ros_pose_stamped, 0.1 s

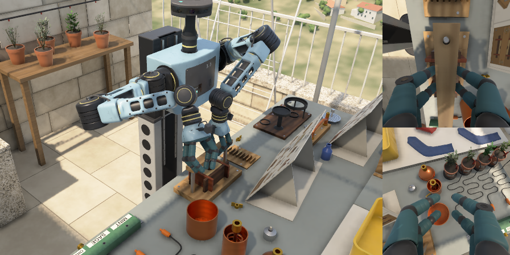R 437 -395 311, 51 -21 -83, -31 -95 5, 21, tips 18 -18 131, 19 18 131, -19 18 131, -19 -18 131. L 287 -103 155, 0 -1 -100, 100 0 0, 29, tips 18 22 130, 19 -23 131, -19 -23 131, -19 22 131. Base. Camera 961 -1130 1008, -52 67 -53, 78 63 3
right_pose: {position: {x: 0.4368, y: -0.3954, z: 0.3109}, orientation: {x: 0.947, y: -0.141, z: 0.281, w: 0.067}}
right_gripper: {position: 0.0207}
right_thumb: {thumb_x: 0.0183, thumb_y: -0.0184, thumb_z: 0.1312}
right_index: {index_x: 0.0186, index_y: 0.0184, index_z: 0.1313}
right_middle: {middle_x: -0.0186, middle_y: 0.0182, middle_z: 0.1314}
right_ring: {ring_x: -0.0186, ring_y: -0.0183, ring_z: 0.1312}
left_pose: {position: {x: 0.2865, y: -0.1030, z: 0.1548}, orientation: {x: 0.707, y: 0.707, z: -0.003, w: 0.001}}
left_gripper: {position: 0.0292}
left_thumb: {thumb_x: 0.0185, thumb_y: 0.0223, thumb_z: 0.1301}
left_index: {index_x: 0.0186, index_y: -0.0231, index_z: 0.1307}
left_middle: {middle_x: -0.0186, middle_y: -0.0232, middle_z: 0.1310}
left_ring: {ring_x: -0.0186, ring_y: 0.0222, ring_z: 0.1308}
base: {forward: 0.0000, left: 0.0000, turn_left: 0.000}

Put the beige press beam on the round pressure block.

right_pose: {position: {x: 0.4368, y: -0.3956, z: 0.3108}, orientation: {x: 0.947, y: -0.141, z: 0.280, w: 0.067}}
right_gripper: {position: 0.0210}
right_thumb: {thumb_x: 0.0183, thumb_y: -0.0186, thumb_z: 0.1317}
right_index: {index_x: 0.0186, index_y: 0.0188, index_z: 0.1314}
right_middle: {middle_x: -0.0186, middle_y: 0.0186, middle_z: 0.1315}
right_ring: {ring_x: -0.0186, ring_y: -0.0187, ring_z: 0.1313}
left_pose: {position: {x: 0.2878, y: -0.1041, z: 0.1530}, orientation: {x: 0.707, y: 0.707, z: -0.004, w: 0.002}}
left_gripper: {position: 0.0142}
left_thumb: {thumb_x: 0.0185, thumb_y: 0.0011, thumb_z: 0.1220}
left_index: {index_x: 0.0186, index_y: 0.0127, index_z: 0.1118}
left_middle: {middle_x: -0.0186, middle_y: 0.0137, middle_z: 0.1110}
left_ring: {ring_x: -0.0186, ring_y: -0.0129, ring_z: 0.1128}
